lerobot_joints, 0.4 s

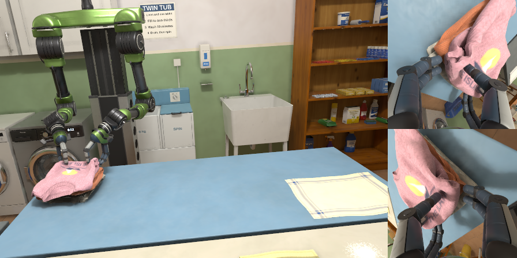R joints -17 -20 119 30 -37 143, 461 -57 947, 40 23 -89, -69 -57 -45, 41, tips 0 -30 145, 12 28 146, -12 28 146. L joints -12 -21 120 35 -39 138, 458 84 947, 40 -22 -89, 70 -55 45, 41, tips 0 30 145, 12 -28 146, -12 -28 146. Torso joints 722. Base. Camera 1618 628 1458, -95 -6 -31, -4 100 -6
{"right_j1.pos": -16.8, "right_j2.pos": -19.7, "right_j3.pos": 118.5, "right_j4.pos": 30.1, "right_j5.pos": -36.9, "right_j6.pos": 143.0, "right_grip.pos": 33, "right_thumb_x.pos": 0.0, "right_thumb_y.pos": -30.1, "right_thumb_z.pos": 145.5, "right_index_x.pos": 11.5, "right_index_y.pos": 28.1, "right_index_z.pos": 146.4, "right_middle_x.pos": -11.5, "right_middle_y.pos": 28.3, "right_middle_z.pos": 146.5, "left_j1.pos": -11.5, "left_j2.pos": -21.3, "left_j3.pos": 119.7, "left_j4.pos": 35.3, "left_j5.pos": -38.8, "left_j6.pos": 137.5, "left_grip.pos": 32, "left_thumb_x.pos": 0.0, "left_thumb_y.pos": 30.2, "left_thumb_z.pos": 145.2, "left_index_x.pos": 11.5, "left_index_y.pos": -27.5, "left_index_z.pos": 146.3, "left_middle_x.pos": -11.5, "left_middle_y.pos": -28.1, "left_middle_z.pos": 146.3, "t1.pos": 722.3, "forward.pos": 0.0, "left.pos": 0.0, "turn_left.pos": 0.0}

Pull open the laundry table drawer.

{"right_j1.pos": -16.7, "right_j2.pos": -20.0, "right_j3.pos": 119.4, "right_j4.pos": 28.7, "right_j5.pos": -38.7, "right_j6.pos": 144.5, "right_grip.pos": 32, "right_thumb_x.pos": 0.0, "right_thumb_y.pos": -29.9, "right_thumb_z.pos": 145.4, "right_index_x.pos": 11.5, "right_index_y.pos": 28.7, "right_index_z.pos": 146.6, "right_middle_x.pos": -11.5, "right_middle_y.pos": 29.0, "right_middle_z.pos": 146.4, "left_j1.pos": -11.0, "left_j2.pos": -21.7, "left_j3.pos": 120.5, "left_j4.pos": 34.3, "left_j5.pos": -40.6, "left_j6.pos": 138.5, "left_grip.pos": 32, "left_thumb_x.pos": 0.0, "left_thumb_y.pos": 29.9, "left_thumb_z.pos": 145.6, "left_index_x.pos": 11.5, "left_index_y.pos": -28.8, "left_index_z.pos": 146.4, "left_middle_x.pos": -11.5, "left_middle_y.pos": -28.7, "left_middle_z.pos": 146.5, "t1.pos": 722.3, "forward.pos": -0.1, "left.pos": 0.0, "turn_left.pos": 0.0}
